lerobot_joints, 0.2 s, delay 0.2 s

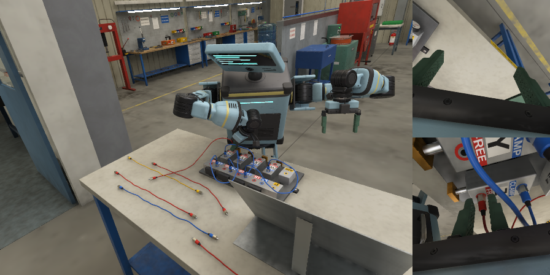R joints 130 14 -107 123 -62 94 45, 275 -111 75, -28 -45 -85, 84 -54 1, 22. L joints 137 77 -84 132 -77 101 -124, 372 335 208, 20 0 -98, 0 100 1, 110. Torso joints 419. Base. Camera 1346 -41 686, -88 -17 -45, -14 99 -10
{"right_j1.pos": 129.9, "right_j2.pos": 14.5, "right_j3.pos": -106.9, "right_j4.pos": 122.7, "right_j5.pos": -62.2, "right_j6.pos": 94.1, "right_j7.pos": 45.2, "right_grip.pos": 20, "left_j1.pos": 137.2, "left_j2.pos": 76.8, "left_j3.pos": -84.0, "left_j4.pos": 132.0, "left_j5.pos": -77.3, "left_j6.pos": 100.6, "left_j7.pos": -123.6, "left_grip.pos": 100, "t1.pos": 419.2, "forward.pos": 0.0, "left.pos": 0.0, "turn_left.pos": 0.0}

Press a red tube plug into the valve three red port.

{"right_j1.pos": 130.3, "right_j2.pos": 14.2, "right_j3.pos": -106.2, "right_j4.pos": 122.0, "right_j5.pos": -61.3, "right_j6.pos": 94.8, "right_j7.pos": 44.9, "right_grip.pos": 20, "left_j1.pos": 137.1, "left_j2.pos": 76.9, "left_j3.pos": -84.1, "left_j4.pos": 132.0, "left_j5.pos": -77.3, "left_j6.pos": 100.6, "left_j7.pos": -123.7, "left_grip.pos": 100, "t1.pos": 419.3, "forward.pos": 0.0, "left.pos": 0.1, "turn_left.pos": 0.0}
